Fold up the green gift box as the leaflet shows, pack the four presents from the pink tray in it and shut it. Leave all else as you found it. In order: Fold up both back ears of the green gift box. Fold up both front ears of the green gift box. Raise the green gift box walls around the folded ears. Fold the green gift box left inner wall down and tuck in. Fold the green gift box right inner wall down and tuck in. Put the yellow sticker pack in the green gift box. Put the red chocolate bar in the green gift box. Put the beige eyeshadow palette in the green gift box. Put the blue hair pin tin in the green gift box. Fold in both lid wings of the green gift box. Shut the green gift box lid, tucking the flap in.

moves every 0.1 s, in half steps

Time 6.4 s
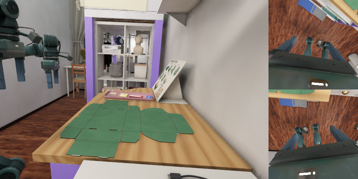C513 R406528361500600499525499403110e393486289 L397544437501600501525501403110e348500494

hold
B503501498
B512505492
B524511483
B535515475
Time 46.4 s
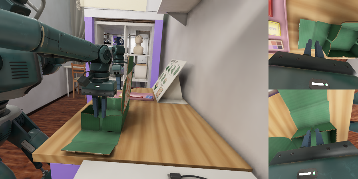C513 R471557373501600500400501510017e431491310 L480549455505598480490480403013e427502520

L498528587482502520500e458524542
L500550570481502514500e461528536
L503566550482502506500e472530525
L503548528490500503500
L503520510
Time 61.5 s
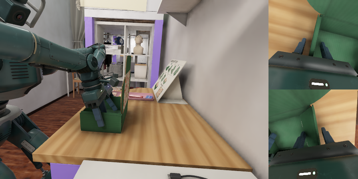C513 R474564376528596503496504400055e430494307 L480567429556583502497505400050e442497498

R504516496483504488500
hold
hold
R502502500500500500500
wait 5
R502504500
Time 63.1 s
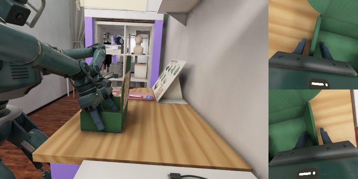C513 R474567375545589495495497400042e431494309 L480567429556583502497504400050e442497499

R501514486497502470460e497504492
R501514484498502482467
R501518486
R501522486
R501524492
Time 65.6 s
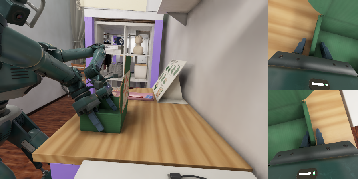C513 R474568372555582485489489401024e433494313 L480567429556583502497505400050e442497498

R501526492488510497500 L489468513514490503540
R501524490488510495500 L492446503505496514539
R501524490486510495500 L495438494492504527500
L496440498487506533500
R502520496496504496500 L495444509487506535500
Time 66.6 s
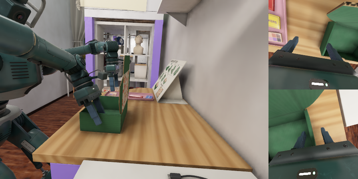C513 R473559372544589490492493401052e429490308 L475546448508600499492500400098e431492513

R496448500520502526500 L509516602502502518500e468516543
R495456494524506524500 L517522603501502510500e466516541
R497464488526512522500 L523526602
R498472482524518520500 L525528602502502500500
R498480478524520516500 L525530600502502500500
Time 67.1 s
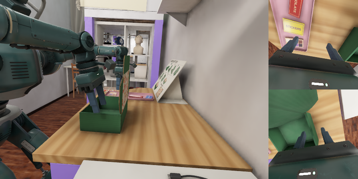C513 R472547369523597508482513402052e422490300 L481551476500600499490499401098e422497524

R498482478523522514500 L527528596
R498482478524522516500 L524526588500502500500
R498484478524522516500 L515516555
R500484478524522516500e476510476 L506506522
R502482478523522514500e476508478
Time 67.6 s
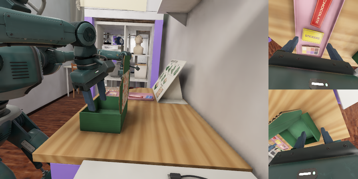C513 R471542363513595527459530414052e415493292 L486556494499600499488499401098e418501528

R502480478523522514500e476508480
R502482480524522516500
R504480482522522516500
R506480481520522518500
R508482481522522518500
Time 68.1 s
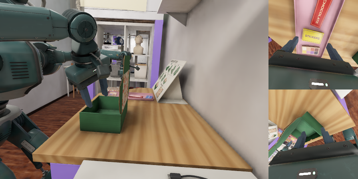C513 R472537357506589545437538432052e410496288 L486556494500600500489500401098e418501528

R511482483522522518500 L500502500
R513480485520524518500
R513480487518522518500
R515480487518522520500
R519480488518522520500
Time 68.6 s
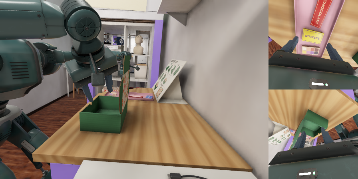C513 R475532353503581559420537453052e409498286 L486556494500600500489500401098e418501528

R519480490518522520500
R521480492516522523500
R523478492516522523500
R523478492516522523500
R523480492516522523500
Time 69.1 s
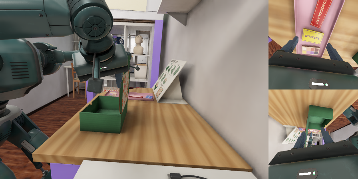C513 R481526351501571571405523478052e411499288 L486557494500600500489500401098e418501528

R524480494516522523500
R525480492516522523500
R523480492516520521500
R521482492514520519500e507494505
R516488497509512513500
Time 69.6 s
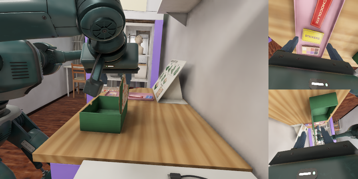C513 R488520348503559581400502502052e414499290 L486557494500600500489500401098e418502528

hold
R500502500500502500500
hold
R500500498
hold
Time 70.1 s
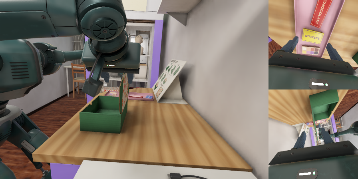C513 R489519348504557582400500505052e414499290 L486557494500600500489500401098e418502528

hold
hold
L498500500
R498498500
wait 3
R500500504 L496500504 B500500499
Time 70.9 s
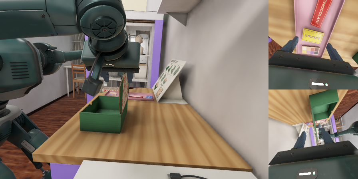C513 R489519348504557582400500505052e414498290 L485556494500600500489500401098e418502528

R501500510500498500500 L491498509500498500500 B501500496
R501500516500496500500 L485498515500496500500 B502499492
R502502522500494500500 L478500522500496500500 B504499489
R503502528500494500500 L470500527502494500500 B505500486
R503500534500494500500 L467502531500492500500 B506500483
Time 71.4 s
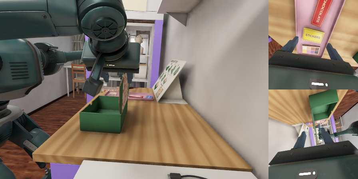C513 R489519348503557582400500504052e414498290 L485556495500600500489500401098e417503530

R503498538500492500500 L463502533500492500500 B506499480
R504500540500492500500 L461498536500492500500 B507499479
R501500538500492500500 L463498535500492500500 B507499479
R501500538500492500500 L463500535500492500500 B507500480
R503500534500492500500 L465500531500494502500 B506500482
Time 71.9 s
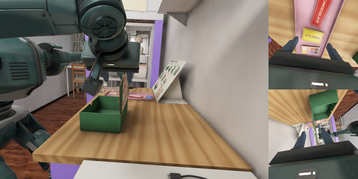C513 R489519348503558582400500504052e414498289 L485556495501600500489500401098e419506532

R503500530500494500500 L470500529500494502500 B505499484
R502500524500496500500 L476502524500494500500 B504499487
R501500516500496500500 L481500516 B503500491
R501500510 L491500511 B502500495
R501500506
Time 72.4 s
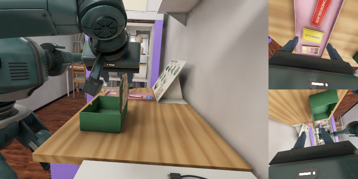C513 R489519348503558582400500504052e414498289 L485556495500600500488500401098e419508532

hold
hold
hold
hold
L502534502
L502568504
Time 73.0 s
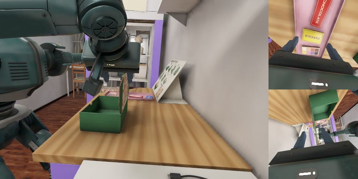C513 R489519348503558582400500504052e414498289 L485557495500600500488500401098e420508532

L500566504
L500546502
L500524500
hold
L500504500
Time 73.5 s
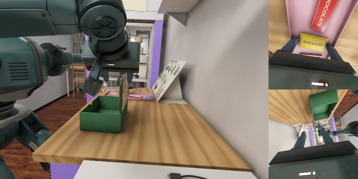C513 R489519348504558582400500504052e414498289 L486570495500600500488500401098e420510532

hold
L500504500500502500460
L500504500500502500460
L500504500500500502460
L500504500500500502460
L500504500500500500490
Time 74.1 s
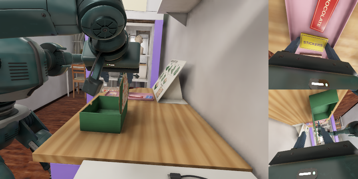C513 R489519348504558582400500504052e414498289 L486570495500600500488500401084e420510532

L500504500500500500490
L500496500500500502490
L500460500
L499420492
L493412467
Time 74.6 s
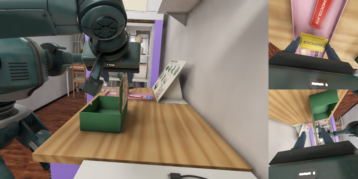C513 R489519348503558582400500504052e414498289 L485559494500600500488500401084e420509532

L486428439
L483452419502498500500
L480472407e536472479
L477482402500498500500
L477482400
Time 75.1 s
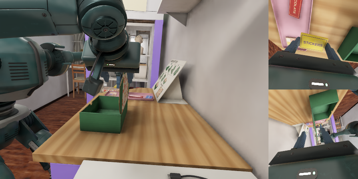C513 R489519348503558582400500504052e414498289 L480548469500600501489501401084e429503527

L479484401498498500500
L481484401
L483488401
L487490401500498500500e557472439
L491494400e556472431
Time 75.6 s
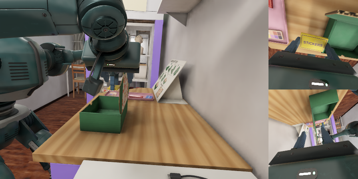C513 R489519348503558582400500504052e414498289 L475545444500600501491501400084e444496513

L495496398e553474423
L497498396e549476419
L497498396
L497498398498498500500
L497498400
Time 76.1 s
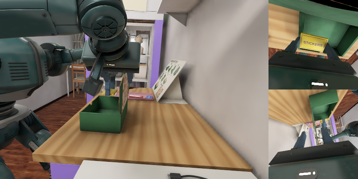C513 R489519348503558582400500504052e414498289 L473544413499600500492500400084e458490489

L497498400
L495504402500500498500
L495534422e515506426
L497566448e513524449
L500590476e512536475
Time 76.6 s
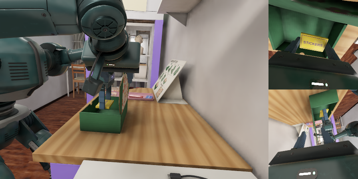C513 R489519348503558582400500504052e414498289 L472554392500600500492500400084e464492467

L499596494e511544491
L500578502
L500558502
L500530502
hold
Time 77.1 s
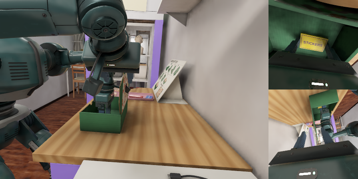C513 R489519348503558582400500504052e414498289 L472570392500600500492500400084e466501466

L500500500
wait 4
L502500502500498500500
hold
L500500500
hold
hold
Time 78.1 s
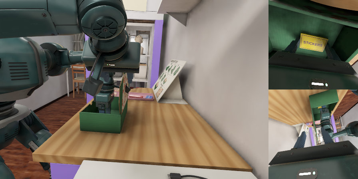C513 R489519348503558582400500504052e414498289 L472570392500600500493500400084e466501466

L500500500500500500510
hold
hold
hold
L500476500
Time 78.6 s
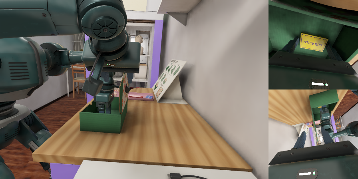C513 R489519348503558582400500504052e414498289 L472569392500600500493500400094e466501466

L500434500
L500408502
L503402506
L503420530500502500500
L504452564e484474562
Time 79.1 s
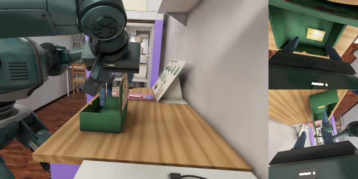C513 R489519348503557582400500504052e414498289 L473547396500600500492500400094e463491470

L504478590500502502500
L503492598500504502500
L505498598
L505500598502502500500
L503500600502502500500
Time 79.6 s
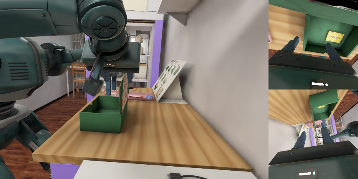C513 R489519348503558582400500504052e414498289 L474545424500600500490500401094e456492495

L503498600500504500500e453510581
L505498598e449512577
L505500598500502502500e446516571
L509502600502504502500
L517504597
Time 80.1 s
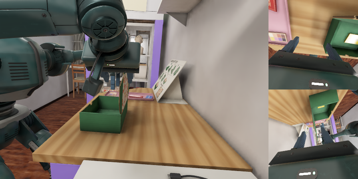C513 R489519348503558582400500504052e414498289 L476545452500600500486500401094e441497516

L528508592500504500500
L542514587500504500500
L553520579502504500500
L561524571502504500500
L566528568500506500500
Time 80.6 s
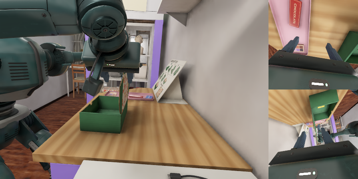C513 R489519348504558582400500504052e414498289 L488549472500600500483500402094e433503524

L570528568500506500500
L570526564502506500500e515500489
L568526562e521498484
L553518549500504498500
L526510524
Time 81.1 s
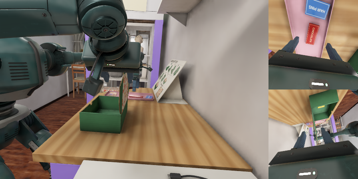C513 R489519348504558582400500504052e414498289 L506556490499600500478500403094e437504521

hold
L504500498
hold
L500500500
hold
L502518500500500500460
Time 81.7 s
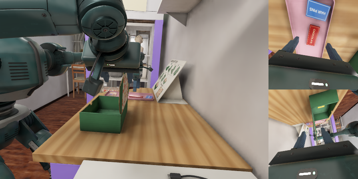C513 R489519348503558582400500504052e414498289 L507556490500600500477500403094e438504521

L506552503500502500500
L506568503500504500500
L504558502
L500536500
hold
